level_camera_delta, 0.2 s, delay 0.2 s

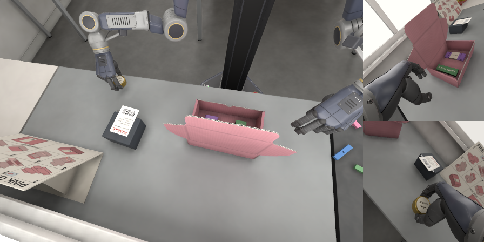R -346 624 459, 1 100 0, 9 0 -100, 46, tips 15 15 124, 24 76 125, 6 76 125, -9 41 57, -21 41 52. L 294 505 197, -18 98 8, 75 9 65, 48, tips 15 -15 125, 24 -78 125, 6 -78 125, -10 -40 66, -22 -39 59. Base. Camera 682, -11 92 38, 99 11 0

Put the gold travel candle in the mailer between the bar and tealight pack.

R550464473500502500485t501514498i499493499m500493498r499502499l500500500 L500500500500500500499t500500500i500499500m500500500r499499500l501500500 B500500500
